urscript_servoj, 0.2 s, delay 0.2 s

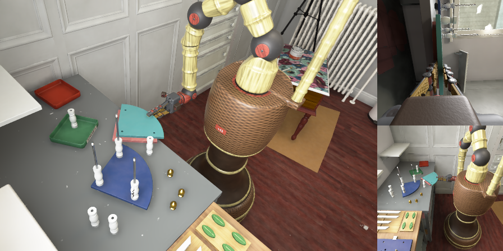R joints 77 39 83 65 -79 -92 -97, 373 -288 779, 100 2 1, -1 0 100, 14. Torso joints 241. Base. Camera 994 368 1628, -59 -41 -70, -67 73 14
servoj([1.3524, 0.6890, 1.4399, 1.1400, -1.3761, -1.6105, -1.6982])
rq_move(228)
set_torso([0.241])
set_base([0.000, 0.000, 0.0000])

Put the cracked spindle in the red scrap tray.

servoj([1.3527, 0.6887, 1.4400, 1.1405, -1.3761, -1.6096, -1.6981])
rq_move(169)
